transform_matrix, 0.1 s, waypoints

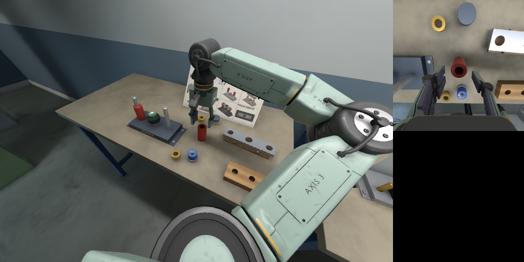R 638 60 111, 0 0 -100, -29 -96 0, 58. Base. Head 10 46. Camera 236 14 469, 69 12 -72, 17 -99 0
matrix: 0.957 -0.291 0.001 0.638 -0.291 -0.957 0.002 0.060 0.000 -0.002 -1.000 0.111; gripper: 0.058
base: 0.000 0.000 0.000
head: 0.171 0.800

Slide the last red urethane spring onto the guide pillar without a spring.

matrix: 0.954 -0.298 0.000 0.638 -0.298 -0.954 0.001 0.060 -0.001 -0.001 -1.000 0.081
head: 0.183 0.792
